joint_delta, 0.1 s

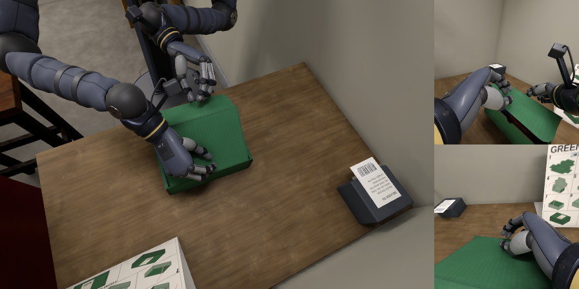R joints 51 24 -56 84 39 -46 73, 666 -8 117, 10 67 -74, 99 -14 1, 10, tips 15 34 125, 24 60 125, 7 59 125, -10 40 66, -22 39 60. L joints 18 2 -56 112 -58 -91 112, 520 11 175, 82 -20 -53, -42 -84 -34, 8, tips 15 -36 124, 23 -58 126, 6 -58 125, -10 -40 66, -22 -39 59. Torso joints 703. Base. Camera 829 -73 631, -35 18 -92, 35 94 5

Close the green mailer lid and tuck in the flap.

R499499499498499500499505t496496501i500500500m500499500r500500500l500500500 L500501501502502501499501t500500500i500500500m500500500r500500499l501500500 B500500500
